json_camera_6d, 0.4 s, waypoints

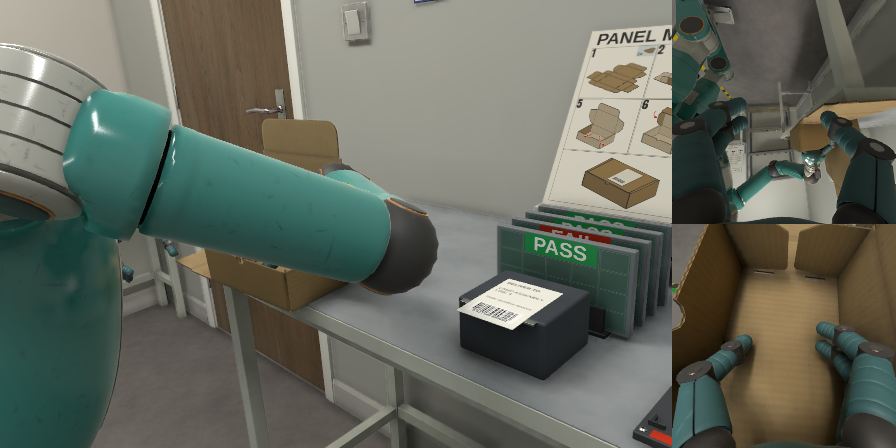R -101 80 991, -44 58 68, 60 -38 71, 71, tips 0 -45 145, 12 43 147, -12 44 147. L -371 74 1099, 64 73 -25, 68 -40 61, 82, tips 0 50 145, 12 -49 146, -12 -49 147. Base. Camera 1192, -9 -95 -31
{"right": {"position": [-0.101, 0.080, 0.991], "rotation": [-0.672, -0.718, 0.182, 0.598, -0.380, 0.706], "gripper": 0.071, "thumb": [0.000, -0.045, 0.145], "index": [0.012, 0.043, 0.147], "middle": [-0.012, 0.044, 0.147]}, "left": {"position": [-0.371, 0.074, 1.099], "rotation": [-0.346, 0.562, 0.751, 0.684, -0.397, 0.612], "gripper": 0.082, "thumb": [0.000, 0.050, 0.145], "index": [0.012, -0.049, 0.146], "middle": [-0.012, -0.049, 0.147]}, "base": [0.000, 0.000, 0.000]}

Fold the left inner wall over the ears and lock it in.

{"right": {"position": [-0.098, 0.094, 0.996], "rotation": [-0.690, -0.699, 0.190, 0.597, -0.401, 0.695], "gripper": 0.055, "thumb": [0.000, -0.038, 0.146], "index": [0.012, 0.043, 0.147], "middle": [-0.012, 0.039, 0.146]}, "left": {"position": [-0.358, 0.123, 1.108], "rotation": [-0.338, 0.566, 0.752, 0.682, -0.403, 0.610], "gripper": 0.082, "thumb": [0.000, 0.050, 0.145], "index": [0.012, -0.048, 0.146], "middle": [-0.012, -0.049, 0.147]}, "base": [0.000, 0.000, 0.000]}
